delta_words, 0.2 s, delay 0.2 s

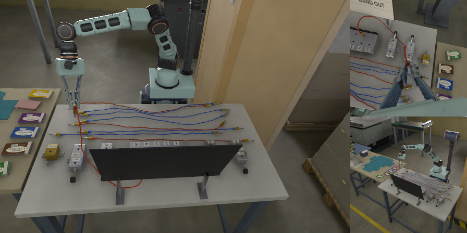R -357 649 735, 5 90 -42, -84 -19 -51, 11. Base. Camera 1809, 6 68 73, 100 -9 0

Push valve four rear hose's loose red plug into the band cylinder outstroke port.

R right 7 down 15 near 95 tipnear 3 cw 6 tipright 7 close 11 B500500500
